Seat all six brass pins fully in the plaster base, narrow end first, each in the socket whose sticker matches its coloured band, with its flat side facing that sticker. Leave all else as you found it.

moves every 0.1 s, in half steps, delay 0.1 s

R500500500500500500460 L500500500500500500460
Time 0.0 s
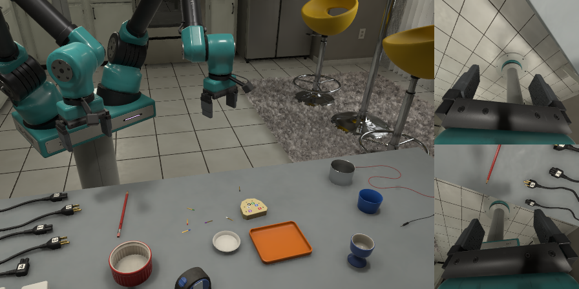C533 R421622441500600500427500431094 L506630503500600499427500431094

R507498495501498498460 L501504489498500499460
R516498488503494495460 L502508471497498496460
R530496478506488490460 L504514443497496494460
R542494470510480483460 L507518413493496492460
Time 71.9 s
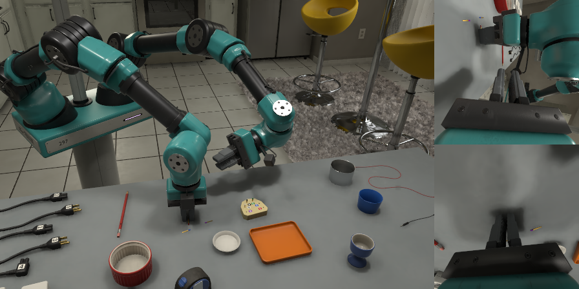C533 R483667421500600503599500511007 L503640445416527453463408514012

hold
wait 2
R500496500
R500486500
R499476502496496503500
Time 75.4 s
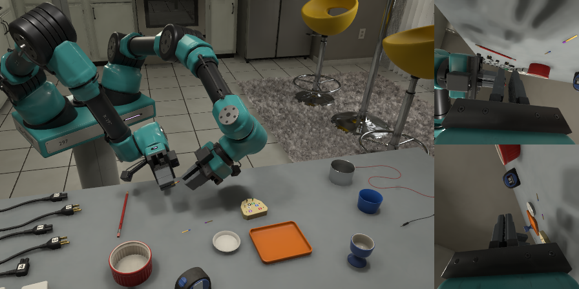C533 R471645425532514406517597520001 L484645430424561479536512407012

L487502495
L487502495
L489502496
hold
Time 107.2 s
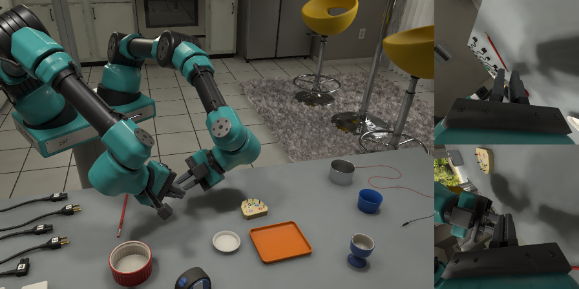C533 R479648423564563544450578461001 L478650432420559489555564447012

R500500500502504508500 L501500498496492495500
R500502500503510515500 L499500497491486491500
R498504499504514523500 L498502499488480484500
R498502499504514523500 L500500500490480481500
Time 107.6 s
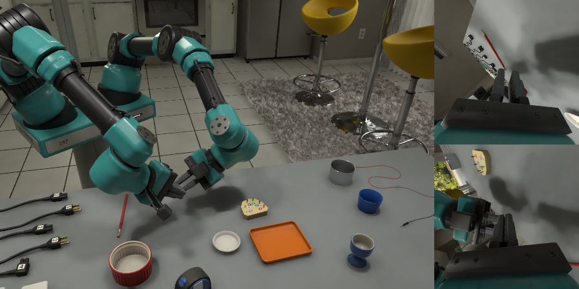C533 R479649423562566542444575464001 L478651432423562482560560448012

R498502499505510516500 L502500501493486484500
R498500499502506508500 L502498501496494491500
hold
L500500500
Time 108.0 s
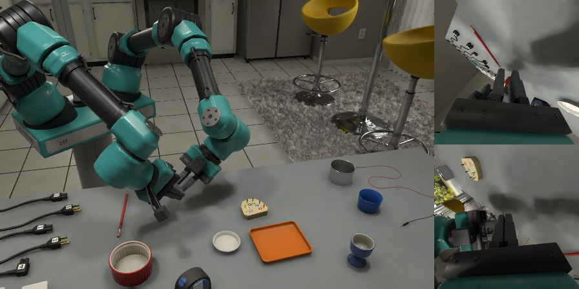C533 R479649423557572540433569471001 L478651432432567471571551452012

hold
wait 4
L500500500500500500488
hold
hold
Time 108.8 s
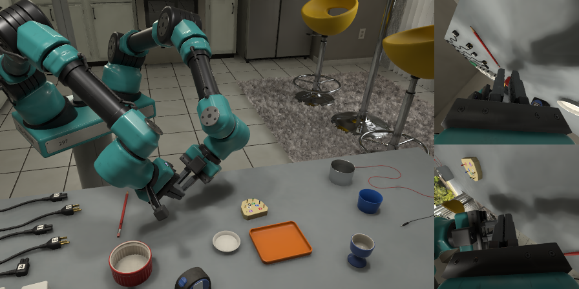C533 R479649423557572539433568471001 L478650432433568471572550452012

hold
hold
hold
R500500500500500500511
hold
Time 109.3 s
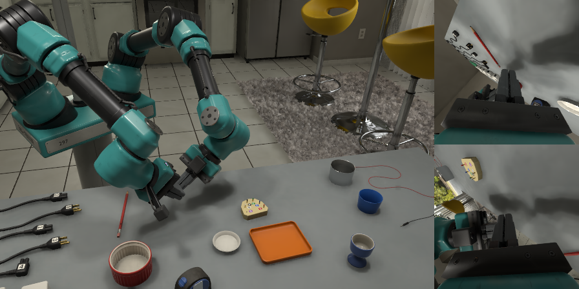C533 R479649423556572539433568471001 L478650432433568471572550451001

hold
hold
R499498497
R499494490
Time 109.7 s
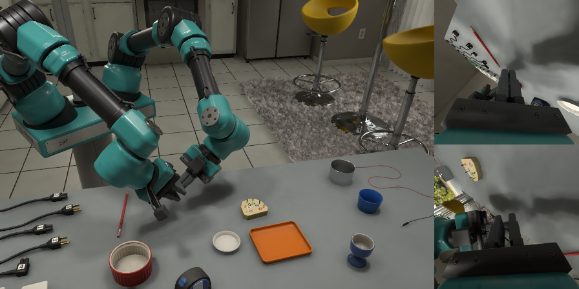C533 R479649423556572539433568471012 L478650432433568471572550452001

R495490484
R495488481
R496488482
hold
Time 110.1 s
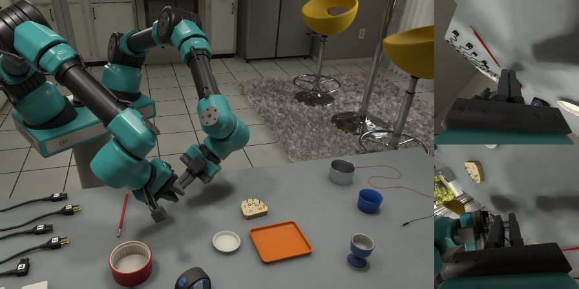C533 R478647420557572539433568471012 L478650432433568471572550452001

hold
hold
L511498504494494494500
L526496510486488488500
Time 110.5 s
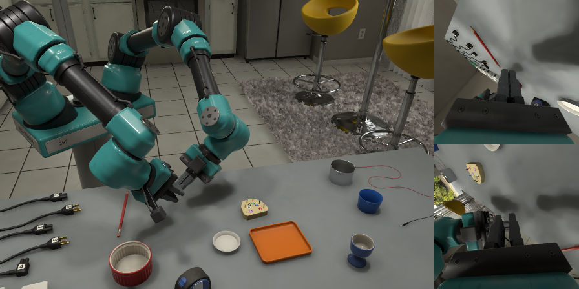C533 R478646419557572539433568471012 L478651432433568470572549452001

L540494515474478481500
R500500500501502503500 L546494516464468473500
R507496504501508507500 L548492517460462469500
R514490508501516510500 L544494515462464470500
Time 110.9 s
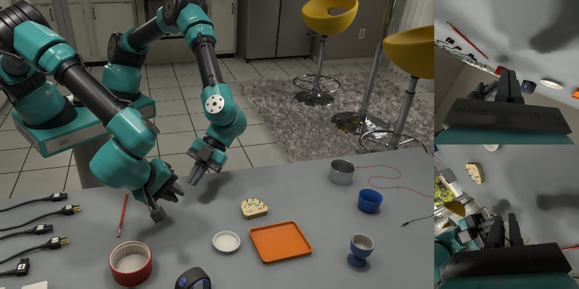C533 R478646419556573539431567473012 L487649435453568444587526459001

R521486512502526517500 L538496514467468473500
R524484514504534523500 L529496509473474478500
R527484517504538525500 L526496507476478482500
R525484516504540525500 L519498506479482484500
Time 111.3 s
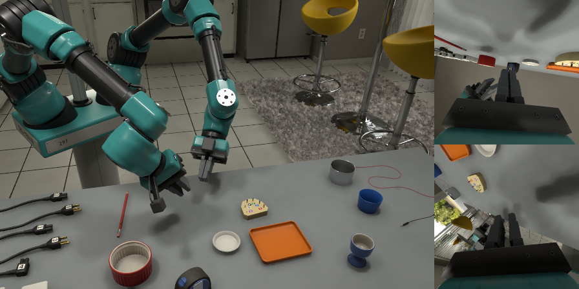C533 R482643421553579531420559487012 L494648437478560423597503475001

R522484514503540527500 L519498506483484486500
R522484514505540528500 L519496503482486488500
R521486516505540528500 L520496504482486488500
R519488515503540527500 L522494505480484487500
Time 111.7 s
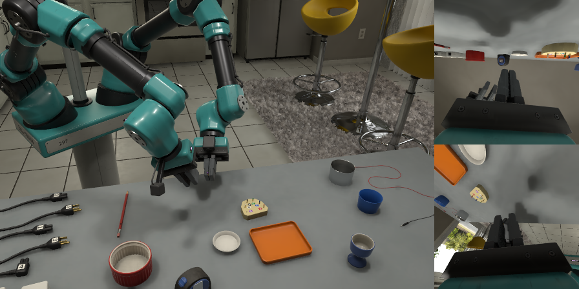C533 R488639425542589518410539518012 L499648439497548413599488490001

R519486515504540525500 L522494505478484486500
R523486517505544528500 L532494509474480481500
R523486520505548532500 L543492513470474476500
R524486523504550534500 L545492514471474477500
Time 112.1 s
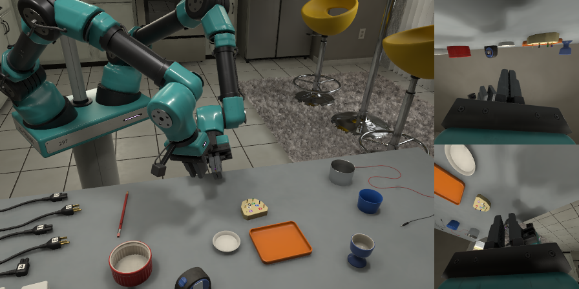C533 R492636428526596510414518548012 L505647441516533407597475508001

R524486523504552534500 L535494510479482484500
R528488524506552535500 L521496507487490490500
R528490524507554536500
R527494526506554535500
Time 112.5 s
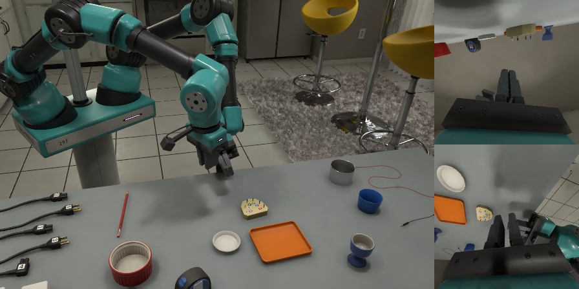C533 R498633433504600508438496578012 L512646443530518406592467522001

R527500526504550534500
R522508522504536525500
R516516516504520514500
R509512509502508505500
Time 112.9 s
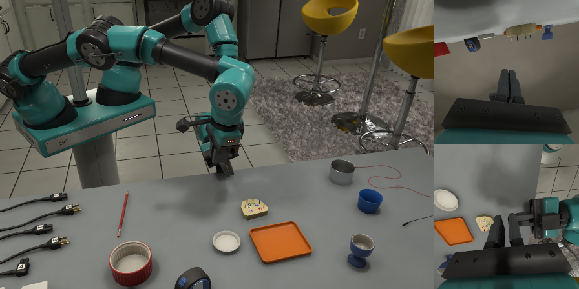C533 R503634438485598513468483593012 L512646443530518406592467523001

hold
hold
hold
R498508499502506501500
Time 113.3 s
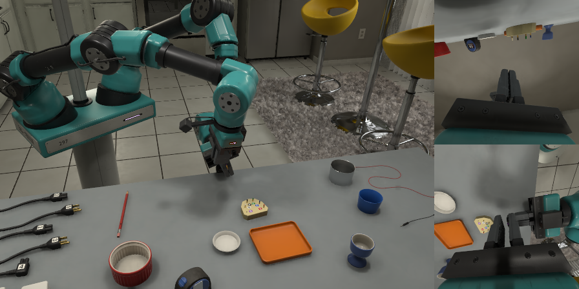C533 R504635439484598514470482594012 L512646443529518406592467523001

R497516501502510501500
R501522503502506501500
R504522505
R504520505
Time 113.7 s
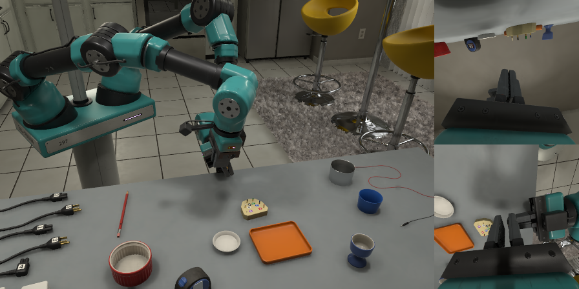C533 R504638439484598516475481595012 L512646443529518406592467523001

R503512504
hold
hold
R500502500501500498488
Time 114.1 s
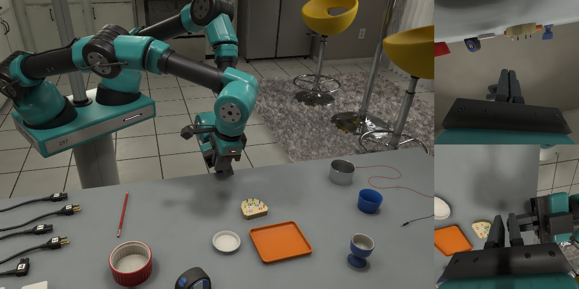C533 R504641440484597516475481595012 L512646443529518406592467523001

hold
R500500500500500500500
hold
hold
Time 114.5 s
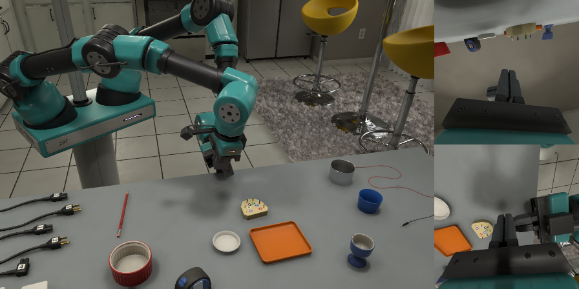C533 R504641440485597516475480595001 L512646443529518406592467523001

hold
L500500500500500500510
L500500500500500500508
hold
hold
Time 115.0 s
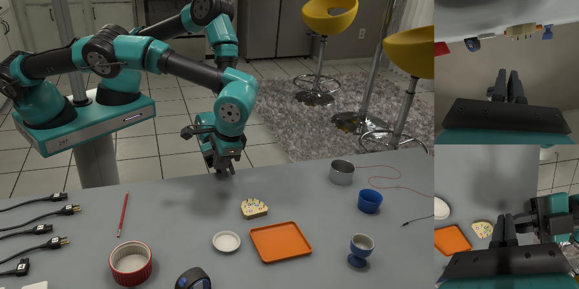C533 R504641440485598516475480595001 L512646443529518406592467523008

R498496499 L500500504
R497490496 L498500512
R498486492498496499500 L495498518
R502488485497488501500 L495498518
R508494477493472501500 L495494522500500500540
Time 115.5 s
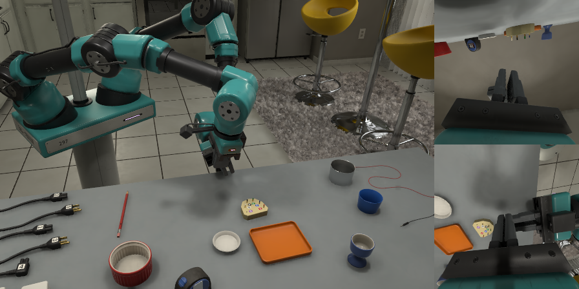C533 R504639439485598515473481595001 L511646445529518406592468523008

R516504470487454499500 L493492533500500500540
R521506466484440500500 L491488541500500500540
R524514465482436499500 L493488542500500500540
R527516464482434499500 L493486542500500500540
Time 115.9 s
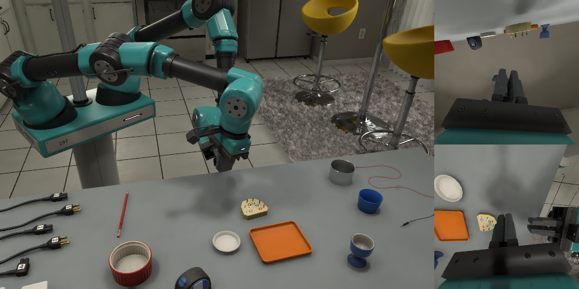C533 R506639434482598505450487586001 L510644451529518406592468523008

R527516467482434499500 L493488542499500502540
R529520468480434498500 L495486543499500502540
R529518468480436498500 L495486538500500500540
R531524469482434499500 L494488531500500500540
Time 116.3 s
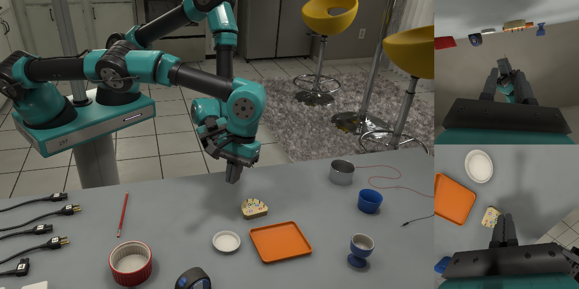C533 R513643426487597481412497547001 L508641461529518406592468523036

R532526472482432499500 L497494521500500500540
R530530475482436499500 L500496512500500500539
R528534479483438497500
R521538482488450498500
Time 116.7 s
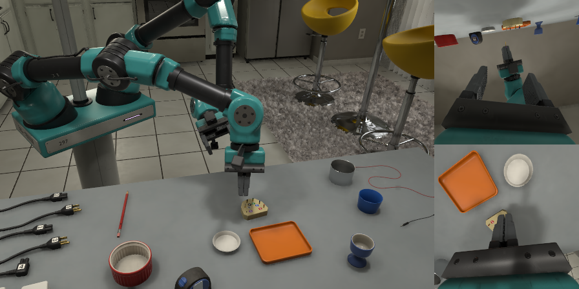C533 R519648420501593464400500499001 L507639466530518406592468523072

R513532489492472498500
R506524497497490498500
R503510499
hold
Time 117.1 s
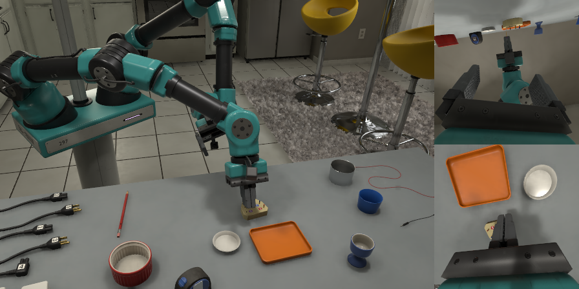C533 R523655417511591460403500474001 L507639466529518406592468523093

R500500500500500500500
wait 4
R500504500
R502508501
R502510501
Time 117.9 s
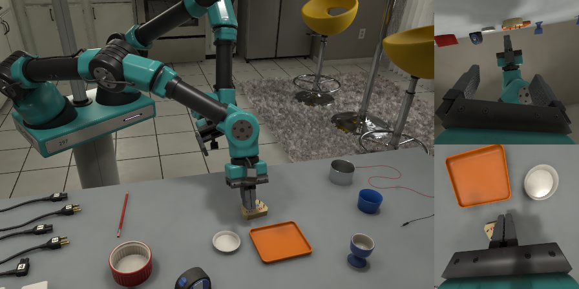C533 R523656417511591460403500474001 L507639466529518406592468523093

R500508500
R500506500
R500506500
R500506500
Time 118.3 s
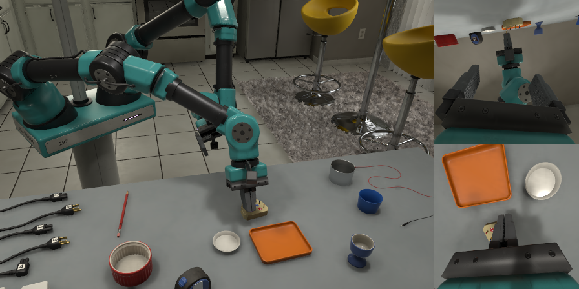C533 R523658417511591460403500474001 L507639466529518406592468523093

R500508500
R500506500
hold
hold
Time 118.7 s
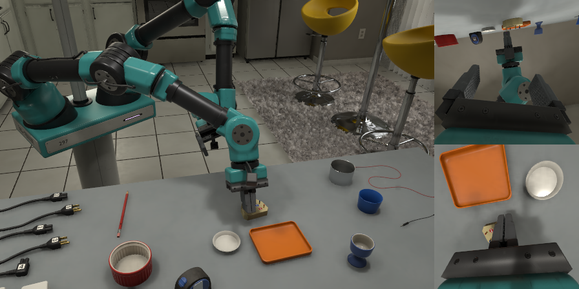C533 R523659417511591460403500474001 L507639466529518406592468523093

R500502500
R500506500
R500510500
R500512500
R500512500
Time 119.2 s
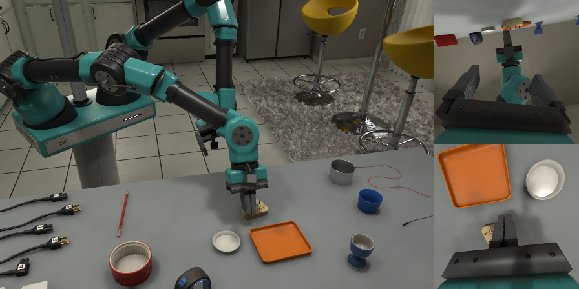C533 R523660417511591460403500474001 L507639466529518406592468523093

R500512500
R500510500
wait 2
R498504499
R500502500502500501510
R500502500502500501508
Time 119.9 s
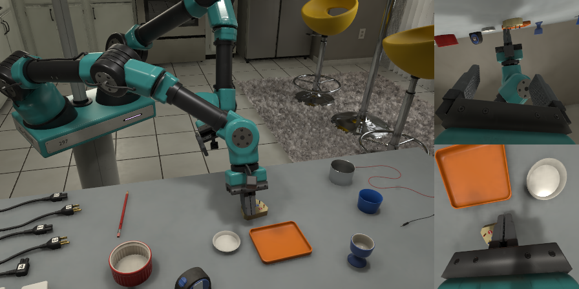C533 R523661417511591460403500474001 L507639466529518406592468523093

hold
hold
hold
hold
R500488500 L500500504
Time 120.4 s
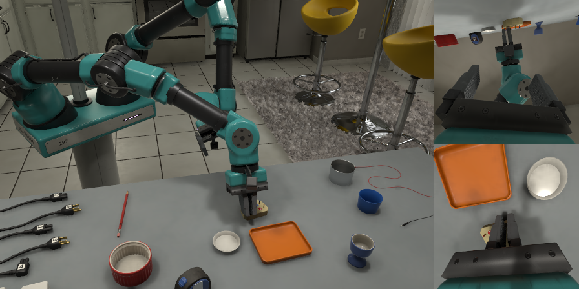C533 R523661417511591460403500474007 L507639466529518406592468523093

R500478500 L501498510
R496470503 L505496516
R488466505500500500540 L504494521
R470454513500500500540 L504492523
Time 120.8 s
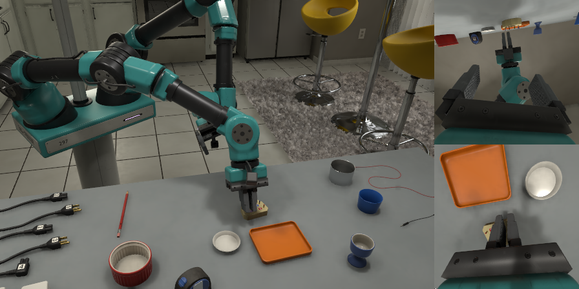C533 R522657417511591460403500474007 L508639469530518406592468523093

R452446521500500500540 L504494523
R440448526500500500540 L504496518
R437460527500500500540 L504498509
R449472522500500500540 L501498503
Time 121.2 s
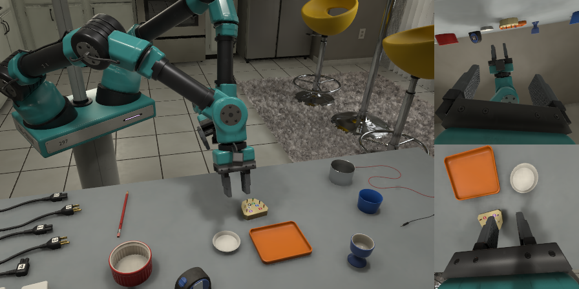C533 R513647421511591460403500474040 L509637473529518406592468523093

R469484515502500501540
R485494506502500501535 L500500500
hold
hold
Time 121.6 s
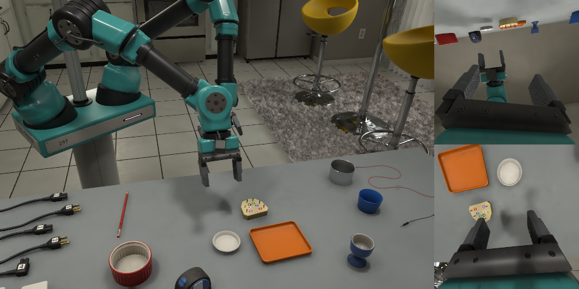C533 R506642425511591460403500474072 L509637474529518406592468523093

R500500500
hold
hold
hold
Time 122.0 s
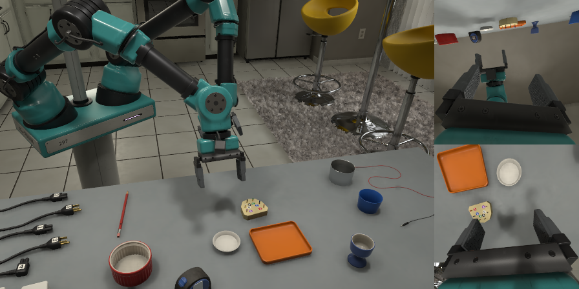C533 R505642425511591460403500474093 L509637474529518406592468523093

hold
hold
hold
hold
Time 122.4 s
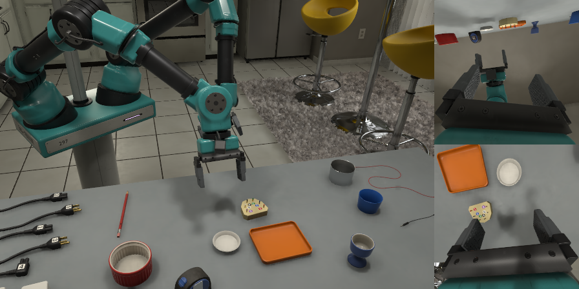C533 R505642425511591460403500474093 L509637474529518406592468523093

hold
hold
hold
hold
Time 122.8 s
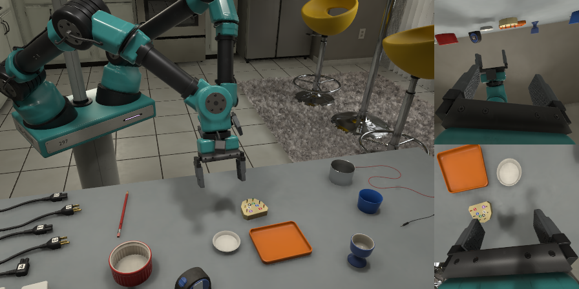C533 R505642425511591460403500474093 L509637474529518406592468523093

done
